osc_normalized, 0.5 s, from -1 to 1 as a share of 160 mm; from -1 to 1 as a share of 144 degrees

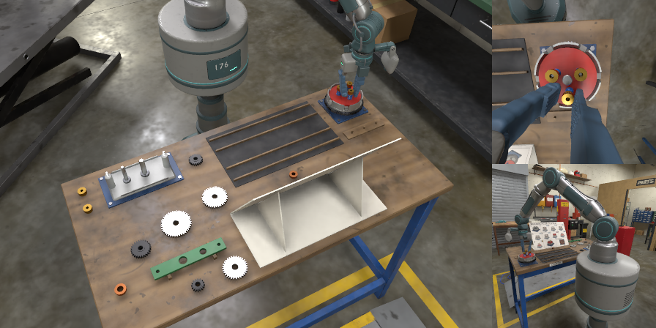R 582 269 86, 0 0 -100, 40 91 0, 24. Base. Camera 1384 -624 1084, -55 32 -77, 52 86 -1

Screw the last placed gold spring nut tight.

[-0.047, 0.019, 0.004, -0.001, -0.002, 0.302, 0.47, 0.000, 0.000, 0.000]
